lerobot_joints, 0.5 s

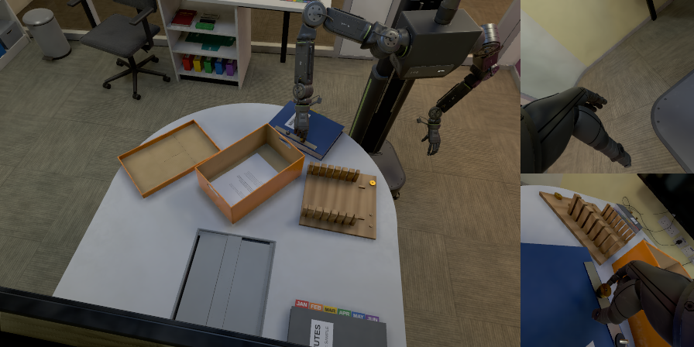R joints 51 119 -106 115 38 0 49, 234 -533 819, 0 1 -100, 100 -10 0, 29, tips 12 13 105, 11 72 106, 6 36 62, -8 34 55, -18 33 50. L joints -26 42 -60 83 -69 -42 124, 106 244 502, 0 0 -100, -100 0 0, 81, tips 13 10 103, 18 -89 104, 3 -90 105, -11 -90 102, -24 -88 86. Torso joints 698. Base. Camera 1180 -836 1914, -57 7 -82, 10 100 1
{"right_j1.pos": 51.3, "right_j2.pos": 119.4, "right_j3.pos": -106.0, "right_j4.pos": 115.3, "right_j5.pos": 38.0, "right_j6.pos": -0.1, "right_j7.pos": 49.0, "right_grip.pos": 36, "right_thumb_x.pos": 12.0, "right_thumb_y.pos": 12.7, "right_thumb_z.pos": 104.9, "right_index_x.pos": 11.5, "right_index_y.pos": 72.0, "right_index_z.pos": 105.5, "right_middle_x.pos": 5.6, "right_middle_y.pos": 36.5, "right_middle_z.pos": 62.1, "right_ring_x.pos": -8.1, "right_ring_y.pos": 33.8, "right_ring_z.pos": 55.5, "right_little_x.pos": -18.1, "right_little_y.pos": 33.2, "right_little_z.pos": 49.5, "left_j1.pos": -26.2, "left_j2.pos": 42.4, "left_j3.pos": -60.1, "left_j4.pos": 83.3, "left_j5.pos": -68.5, "left_j6.pos": -41.9, "left_j7.pos": 123.8, "left_grip.pos": 100, "left_thumb_x.pos": 12.6, "left_thumb_y.pos": 10.3, "left_thumb_z.pos": 103.3, "left_index_x.pos": 17.7, "left_index_y.pos": -89.1, "left_index_z.pos": 104.2, "left_middle_x.pos": 3.4, "left_middle_y.pos": -89.6, "left_middle_z.pos": 105.2, "left_ring_x.pos": -10.5, "left_ring_y.pos": -90.1, "left_ring_z.pos": 102.1, "left_little_x.pos": -23.7, "left_little_y.pos": -87.9, "left_little_z.pos": 85.7, "t1.pos": 697.9, "forward.pos": 0.0, "left.pos": 0.0, "turn_left.pos": 0.0}

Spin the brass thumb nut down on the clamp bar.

{"right_j1.pos": 50.9, "right_j2.pos": 121.2, "right_j3.pos": -108.3, "right_j4.pos": 114.2, "right_j5.pos": 37.6, "right_j6.pos": 3.7, "right_j7.pos": 48.1, "right_grip.pos": 32, "right_thumb_x.pos": 12.1, "right_thumb_y.pos": 13.4, "right_thumb_z.pos": 104.9, "right_index_x.pos": 13.1, "right_index_y.pos": 64.2, "right_index_z.pos": 105.5, "right_middle_x.pos": 5.6, "right_middle_y.pos": 36.4, "right_middle_z.pos": 62.0, "right_ring_x.pos": -8.1, "right_ring_y.pos": 33.8, "right_ring_z.pos": 55.6, "right_little_x.pos": -17.9, "right_little_y.pos": 33.3, "right_little_z.pos": 49.6, "left_j1.pos": -26.2, "left_j2.pos": 42.4, "left_j3.pos": -60.1, "left_j4.pos": 83.2, "left_j5.pos": -68.6, "left_j6.pos": -41.9, "left_j7.pos": 123.9, "left_grip.pos": 100, "left_thumb_x.pos": 12.6, "left_thumb_y.pos": 10.3, "left_thumb_z.pos": 103.3, "left_index_x.pos": 17.7, "left_index_y.pos": -89.1, "left_index_z.pos": 104.2, "left_middle_x.pos": 3.4, "left_middle_y.pos": -89.6, "left_middle_z.pos": 105.2, "left_ring_x.pos": -10.5, "left_ring_y.pos": -90.1, "left_ring_z.pos": 102.1, "left_little_x.pos": -23.7, "left_little_y.pos": -87.9, "left_little_z.pos": 85.7, "t1.pos": 697.9, "forward.pos": -0.1, "left.pos": 0.0, "turn_left.pos": 0.0}
